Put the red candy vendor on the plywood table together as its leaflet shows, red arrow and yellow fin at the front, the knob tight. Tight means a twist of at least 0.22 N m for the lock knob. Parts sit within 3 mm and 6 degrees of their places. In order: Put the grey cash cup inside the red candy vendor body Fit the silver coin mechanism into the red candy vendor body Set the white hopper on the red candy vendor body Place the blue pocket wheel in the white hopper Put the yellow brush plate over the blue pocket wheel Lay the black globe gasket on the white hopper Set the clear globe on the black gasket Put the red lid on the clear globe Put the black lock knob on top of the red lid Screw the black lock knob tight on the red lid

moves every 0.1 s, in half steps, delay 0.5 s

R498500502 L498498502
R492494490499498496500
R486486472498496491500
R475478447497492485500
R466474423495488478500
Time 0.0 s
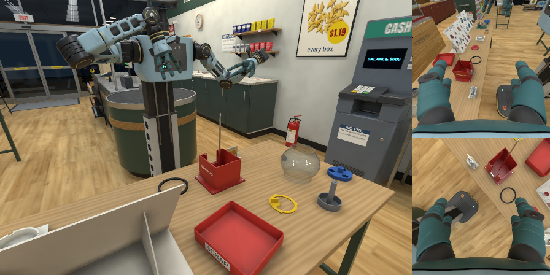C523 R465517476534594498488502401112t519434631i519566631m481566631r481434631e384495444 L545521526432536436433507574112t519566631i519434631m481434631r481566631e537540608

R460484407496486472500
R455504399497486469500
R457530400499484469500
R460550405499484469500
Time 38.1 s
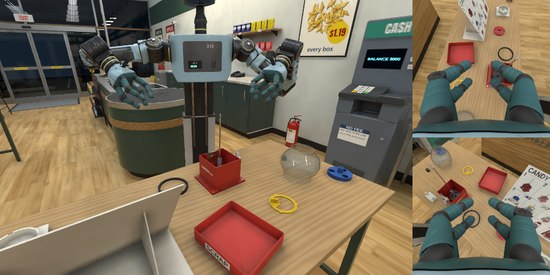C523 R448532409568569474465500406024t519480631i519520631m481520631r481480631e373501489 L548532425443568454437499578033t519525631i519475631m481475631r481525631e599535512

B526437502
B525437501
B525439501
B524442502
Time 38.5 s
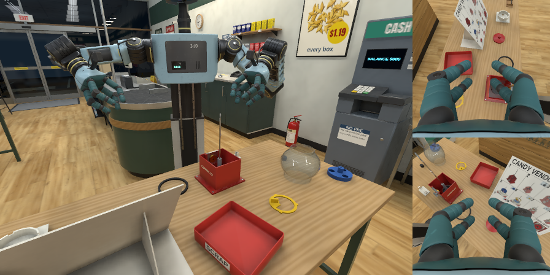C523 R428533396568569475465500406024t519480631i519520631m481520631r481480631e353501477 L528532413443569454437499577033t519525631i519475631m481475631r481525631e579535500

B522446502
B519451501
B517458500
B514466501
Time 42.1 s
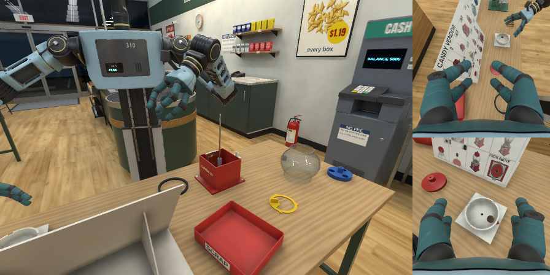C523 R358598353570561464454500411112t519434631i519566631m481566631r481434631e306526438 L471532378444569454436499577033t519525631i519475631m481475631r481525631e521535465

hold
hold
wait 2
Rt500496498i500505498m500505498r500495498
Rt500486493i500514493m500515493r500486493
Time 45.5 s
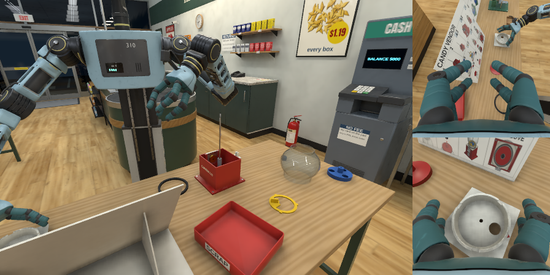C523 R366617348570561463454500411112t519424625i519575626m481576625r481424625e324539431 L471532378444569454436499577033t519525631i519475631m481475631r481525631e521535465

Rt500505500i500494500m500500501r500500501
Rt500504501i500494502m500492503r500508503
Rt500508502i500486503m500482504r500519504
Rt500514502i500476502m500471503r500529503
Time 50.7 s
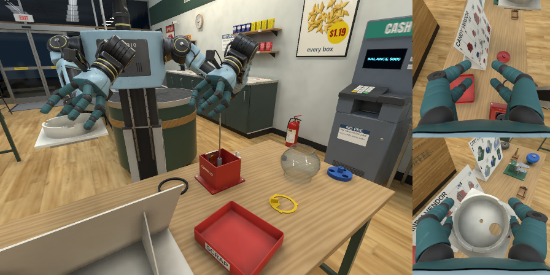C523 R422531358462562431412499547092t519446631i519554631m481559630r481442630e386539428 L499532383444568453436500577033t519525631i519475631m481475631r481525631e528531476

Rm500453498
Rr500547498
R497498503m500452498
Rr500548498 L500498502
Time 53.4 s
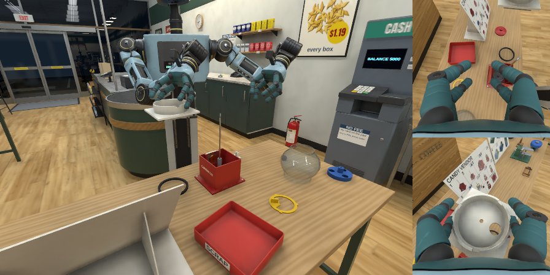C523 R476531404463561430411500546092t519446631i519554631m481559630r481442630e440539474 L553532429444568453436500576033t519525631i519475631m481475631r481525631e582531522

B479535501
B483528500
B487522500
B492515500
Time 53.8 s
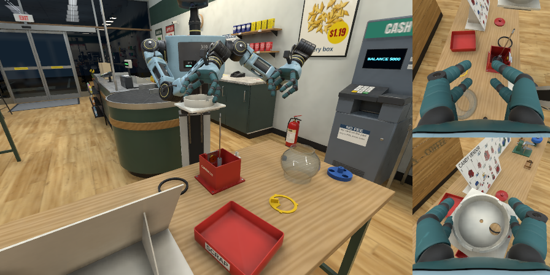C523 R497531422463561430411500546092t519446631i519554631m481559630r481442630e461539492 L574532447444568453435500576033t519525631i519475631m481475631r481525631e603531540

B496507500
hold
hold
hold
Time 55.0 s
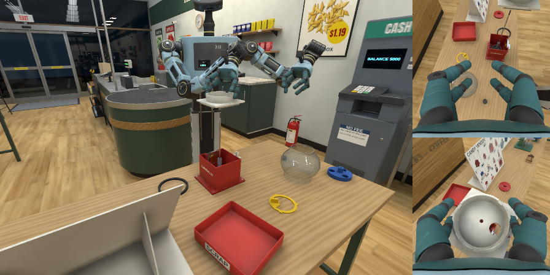C523 R514531437464561430411500546092t519446631i519554631m481559630r481442630e478539507 L591532462444568453435500576033t519525631i519475631m481475631r481525631e620531556

R498540498
R498526502
R496514501
hold
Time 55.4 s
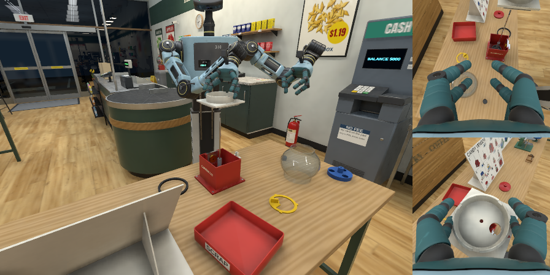C523 R514532437464561430411500546092t519446631i519554631m481559630r481442630e478539507 L591532462444568453435500576033t519525631i519475631m481475631r481525631e620531556

hold
R497498503
hold
hold
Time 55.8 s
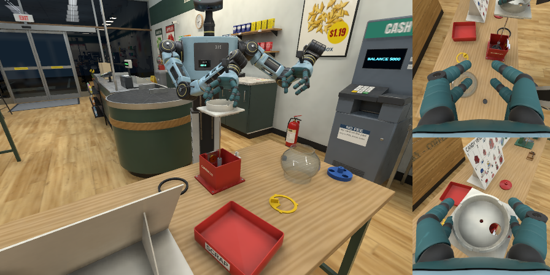C523 R514539436463561430412499547092t519446631i519554631m481559630r481442630e477542509 L591532462444568453435500576033t519525631i519475631m481475631r481525631e620531556

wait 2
R499502504498500500500
R499508504498500502500
R501510504
R499512504
R499510504
R497510503
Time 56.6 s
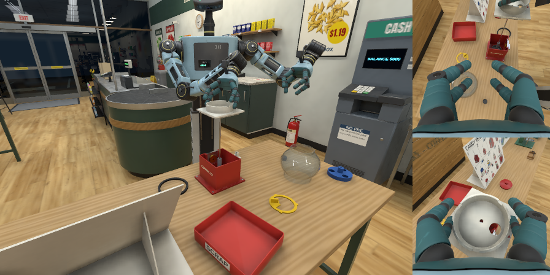C523 R514540436463561430412500547092t519446631i519554631m481559630r481442630e477542509 L591532462444568453435500576033t519525631i519475631m481475631r481525631e620531556

R498510502
R498510502
R498508502
R497506503
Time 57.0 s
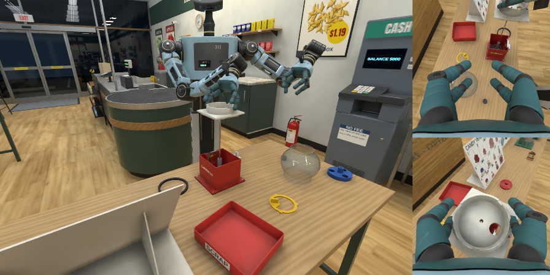C523 R515542436462560430412499547092t519446631i519554631m481559630r481442630e477543510 L591532462444568453435500576033t519525631i519475631m481475631r481525631e620531556

hold
hold
R498498502
hold
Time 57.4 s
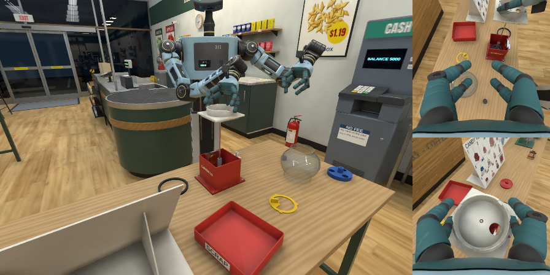C523 R515544436462561430412499547092t519446631i519554631m481559630r481442630e476543511 L591532462444568453435500576033t519525631i519475631m481475631r481525631e620531556

hold
R498514502
R498538502
R497568503e487516513
R497592503e484520517
R498606502498500500500e482518516
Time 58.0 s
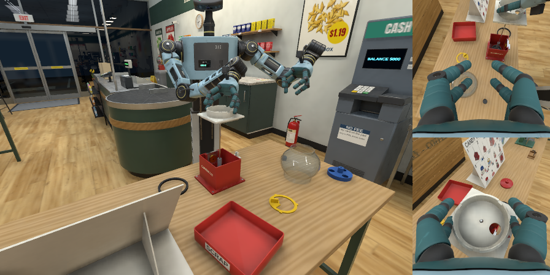C523 R515545436462561430412499547092t519446631i519554631m481559630r481442630e476544511 L591532462444568453435500576033t519525631i519475631m481475631r481525631e620531556

R498612502e483516512
R499612504e489512512
R498608502e497510512
R498576502e502506509
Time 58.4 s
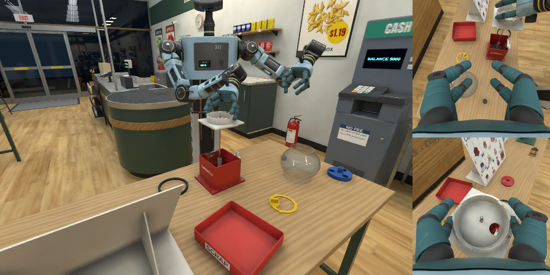C523 R515553436462560430412499547092t519446631i519554631m481559630r481442630e475545513 L591532462444568453435500576033t519525631i519475631m481475631r481525631e620531556

hold
R499508504
hold
hold
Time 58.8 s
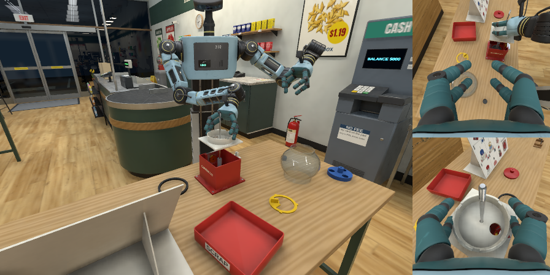C523 R515574436462560429412499547092t519446631i519554631m481559630r481442630e472549516 L591532462444568453435500576033t519525631i519475631m481475631r481525631e620531556

R498498502
hold
hold
hold
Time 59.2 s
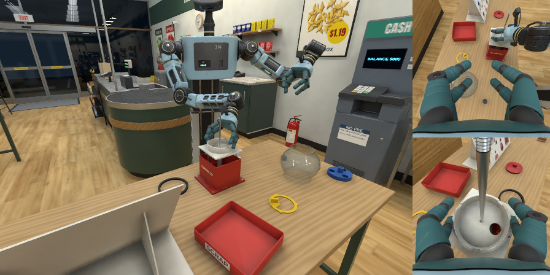C523 R515581436462560429412500547092t519446631i519554631m481559630r481442630e471549517 L591532462444568453435500576033t519525631i519475631m481475631r481525631e620531556

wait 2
R498500502 L497500503
R498502502 L497502503
R498502502e503502497 L498504502e500506498
R498504502e503506497 L498504502e499508496
R498504502e503508497 L498506502e499508496
R498506502e504506499 L498506502e500508498
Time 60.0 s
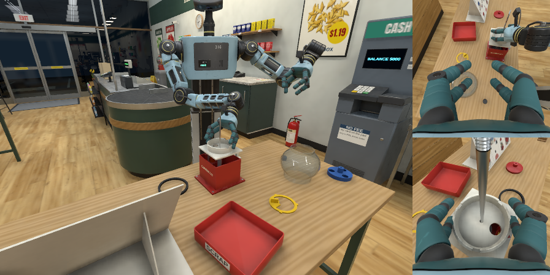C523 R515581436462560429412500547092t519446631i519554631m481559630r481442630e471550517 L591532462444568453435500576033t519525631i519475631m481475631r481525631e620531556

R498506502e504506499 L497506503e500508498
R497508503e503508497 L497508503e500510498
R497508503e503510497 L498508502e500512498
R498510502e503510497 L498510502e500512498
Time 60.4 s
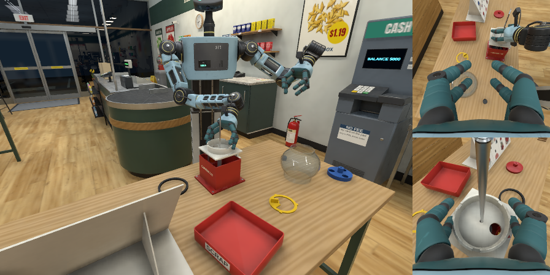C523 R515582436462560429412500547092t519446631i519554631m481559630r481442630e471550517 L591533462444568453435500576033t519525631i519475631m481475631r481525631e620532556

R498510502e505510497 L498510502e500512498
R498510502e505510497 L497510503e498512498
R498510502e504510499 L497510503e498512498
R498510502e504510499 L498510502e498512498
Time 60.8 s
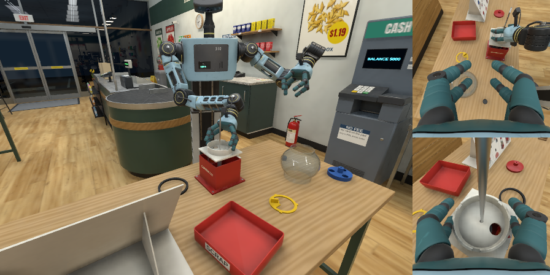C523 R515584436462560429412500547092t519446631i519554631m481559630r481442630e471552517 L591535462444568453435500576033t519525631i519475631m481475631r481525631e620533556

R498510502e503510497 L498510502e500512498
R498510502e503510497 L498510502e500512498
R498508502e503508497 L497508503e500510498
R497508503e504508499 L497508503e500510498
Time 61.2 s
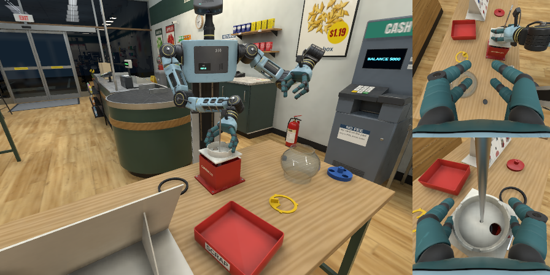C523 R515586436462560429412500547092t519446631i519554631m481559630r481442630e471554517 L591537462444568453435500576033t519525631i519475631m481475631r481525631e620536556

R497506503e504508499 L498508502e498510498
R498506502e505506497 L498508502e498510498
R498506502e503504497 L498506502e500508498
R498504502e503504497 Le500506498
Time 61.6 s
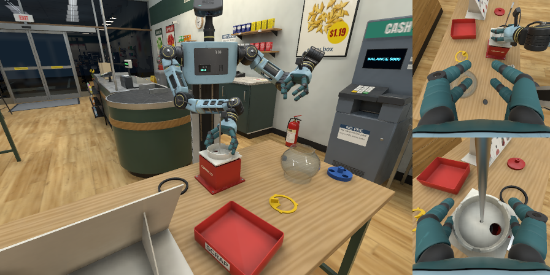C523 R515588436462560429412500547092t519446631i519554631m481559630r481442630e471556517 L591539462444568453435500576033t519525631i519475631m481475631r481525631e620538556

R498504502e505504497 L497502503
L498502502
hold
hold
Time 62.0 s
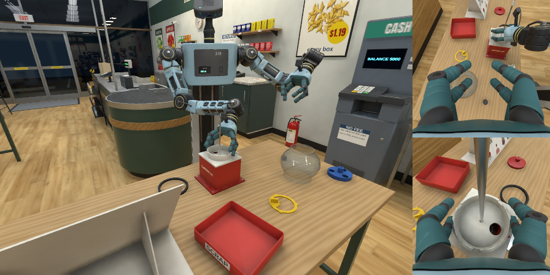C523 R515590436462560429412500547092t519446631i519554631m481559630r481442630e471558517 L591541462444568453435500576033t519525631i519475631m481475631r481525631e620540556

hold
Rt500494500i500506500m500456501r500543501
Rt500482497i500518497m500469506r500529506
Rt500481495i500519495m500475506r500523506
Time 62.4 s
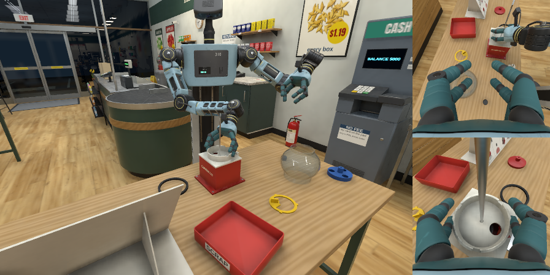C523 R515590436462560429412499547092t519446631i519554631m481559630r481442630e471559517 L591542462444568453435500576033t519525631i519475631m481475631r481525631e620541556

R498502502500502500500m500478506r500520505
Rm500480505r500517504
Rm500483505r500514504
Rm500485504r500511503
Rm500488503r500508502
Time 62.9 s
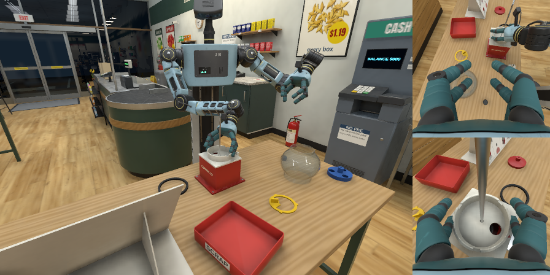C523 R515590436462560429412500547106t519439631i519560631m481560631r481442631e471559517 L591542462444568453435500576033t519525631i519475631m481475631r481525631e620541556

Rm500490502r500506501
Rm500493502r500503501
Rm500496501r500501500
Rm500498500r500498499
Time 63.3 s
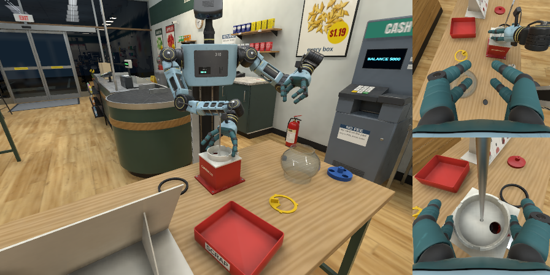C523 R515590436462560430412499547112t519426626i519574626m481561632r481439633e472559517 L591542462444568453435500576033t519525631i519475631m481475631r481525631e620541556

Rm500500499r500496498
Rm500502498r500494497
Rm500504498r500491496
Rm500506498r500491496 L497498503
Rm500507497r500493497
Rm500507497
Rm500506497
hold
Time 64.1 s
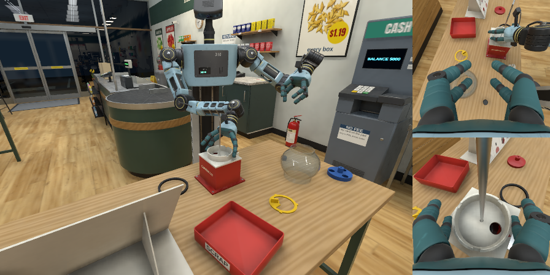C523 R515591436462560430412499547112t519426626i519574626m481563631r481436631e472559517 L591542462444568453435500576033t519525631i519475631m481475631r481525631e620541556

Rm500502499
hold
hold
hold
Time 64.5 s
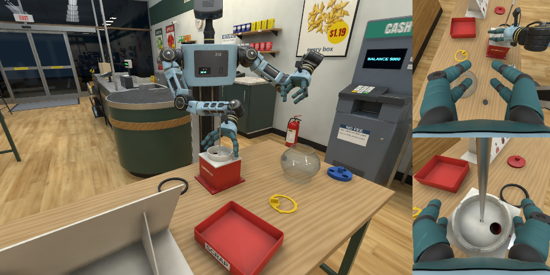C523 R515591436462560430412499547112t519426626i519574626m481570628r481427627e472559517 L591542462444568453435500576033t519525631i519475631m481475631r481525631e620541556

hold
R494500501
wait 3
R503480513e497500495
R511460525e499500496
R518440539500498500500e501498496
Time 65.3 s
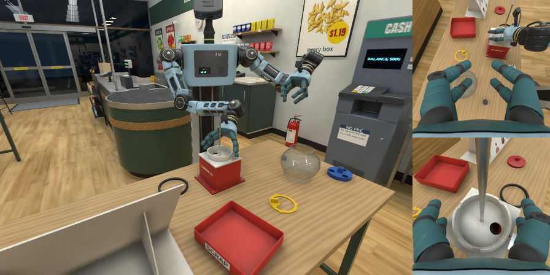C523 R515591436462560430412499547112t519426626i519574626m481574626r481426627e472559517 L591542462444568453435500576033t519525631i519475631m481475631r481525631e620541556

R524428549e505494495
R529422562e510488490
R529418568500498500500e514488491
R512408554502490500500e505496497
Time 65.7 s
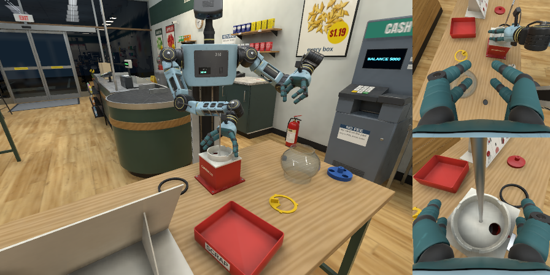C523 R515590436462560430412499547112t519426626i519574626m481574626r481426627e471559517 L591542462444568453435500576033t519525631i519475631m481475631r481525631e620541556

R488398532502480500500e496508509
R459396501504472499500e487516520
R437398477504468499500e485518521
R425402462504466499500e483512511
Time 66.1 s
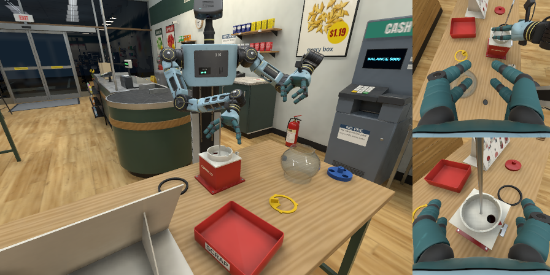C523 R519578445463560429411500546112t519426626i519574626m481574626r481426627e471559516 L591542462444568453435500576033t519525631i519475631m481475631r481525631e620541556

R422404457502464500500e478502491
R418408455502464500500e469494472
R415416452502462500500e462488460
R405432447502462500500e454488459
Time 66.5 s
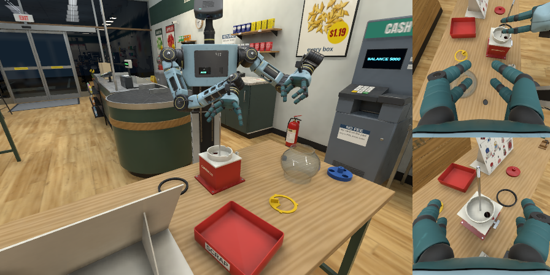C523 R519561451472562426407500536112t519426626i519574626m481574626r481426627e470560517 L591542462444568453435500576033t519525631i519475631m481475631r481525631e620541556

R400446444502460500500e449488462
R395466441502462500500e440488468
R391482438504462501500e429486469
R391492438504464501500e427484471
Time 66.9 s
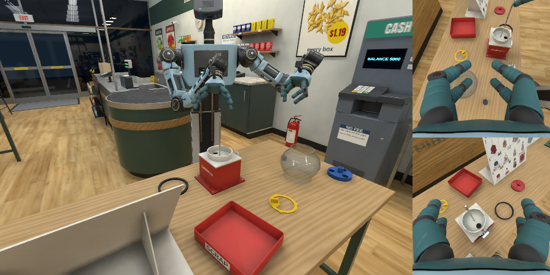C523 R506544443490564424401500513112t519426626i519574626m481574626r481426627e466561517 L591542462444568453435500576033t519525631i519475631m481475631r481525631e620541556

R395496441502466500500
R413498451502472500500
R434498464500480500500
R463498481500488500500
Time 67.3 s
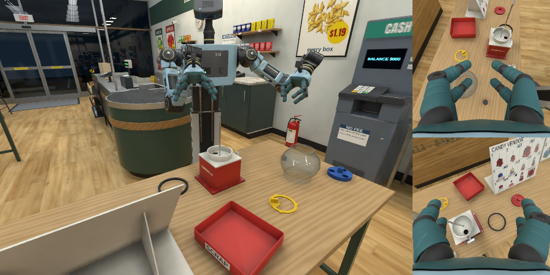C523 R489533433509566426401500488112t519426626i519574626m481574626r481426627e457559510 L591542462444568453435500576033t519525631i519475631m481475631r481525631e620541556

hold
hold
hold
hold
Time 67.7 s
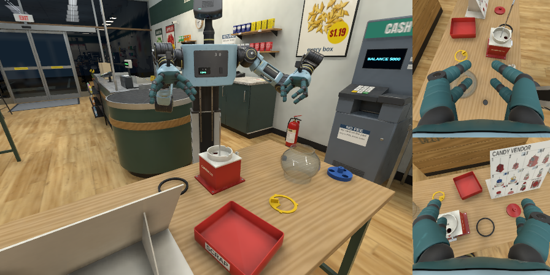C523 R471533422525568431406500466112t519426626i519574626m481574626r481426627e445555505 L591542462444568453435500576033t519525631i519475631m481475631r481525631e620541556

hold
hold
R498502502 L498502502
R498514502e500514498 L498514502e500514498
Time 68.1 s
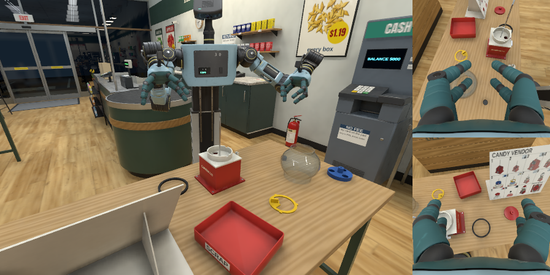C523 R466533419528568433408500461112t519426626i519574626m481574626r481426627e443554504 L591542462444568453435500576033t519525631i519475631m481475631r481525631e620541556

R498530502e500530498 L498530502e500532498
R500546502e500546500 L500546502e498546498
R500558502e499552506 L500556502e498552502
R500556502e499552504 L500556502e498552502
R497552503e500550502 L497552503e500550500
R497548503e500548498 L497546503e500548498
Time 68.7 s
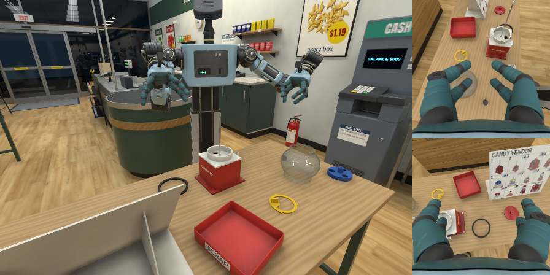C523 R466533419528568432408500462112t519426626i519574626m481574626r481426627e443555504 L591543462444568453435500576033t519525631i519475631m481475631r481525631e620541556

R498548502e500548498 L497546503e500548498
R500548502e500548498 L500548502e498550498
R500548502e500548498 L500548502e498550498
R500544502e501546496 L500544502e499548496
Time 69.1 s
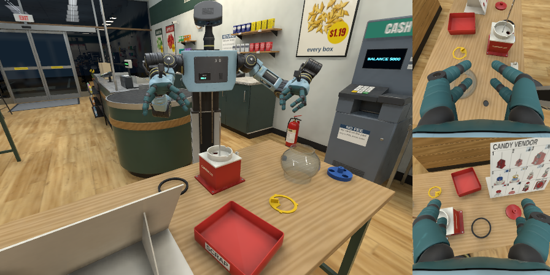C523 R467543419528568433408500462112t519426626i519574626m481574626r481426627e442564505 L591553462444568453435500576033t519525631i519475631m481475631r481525631e620550556

R498532502e502540490 L498532502e502544492
R498516502 L498518502
hold
hold
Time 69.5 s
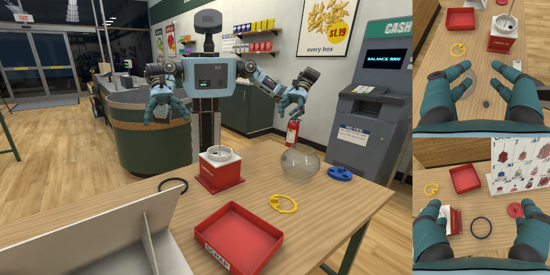C523 R467552419528568433408500462112t519426626i519574626m481574626r481426627e442573505 L591562462444568453435500576033t519525631i519475631m481475631r481525631e620559556

hold
hold
hold
L516508500500494500500t500505500i500494500m500495500r500505500
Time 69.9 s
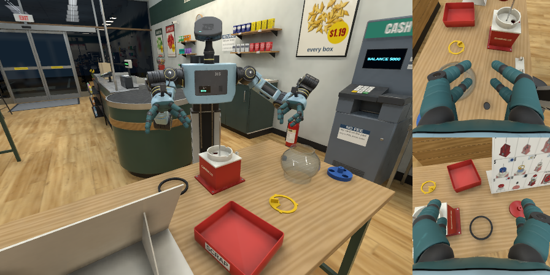C523 R467559419528568432408500462112t519426626i519574626m481574626r481426627e443581504 L591568462444568453435500576033t519525631i519475631m481475631r481525631e620567556

L538516496498488502500
L563530492498480502500
R499500504 L582538490498474502500i500498500
L593546489498470502500
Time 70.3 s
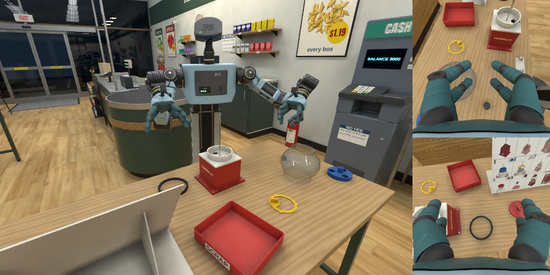C523 R467559419528568432408500462112t519426626i519574626m481574626r481426627e443580504 L591568462444568453435500576033t519525631i519475631m481475631r481525631e620567556

L597546487498468502500m500499500
L600548486496466501500e493512513
L600548486496466501500e490514506
L598548486496466501500
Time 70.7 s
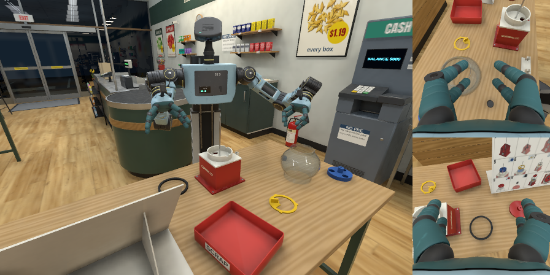C523 R466559419528568433408500462112t519426626i519574626m481574626r481426627e443581504 L599572461448567448429500571043t519529631i519470631m481471631r481529631e620567558

L598548486496466501500
L600548486496466499500
L600548486496466499500
L595546487496468499500
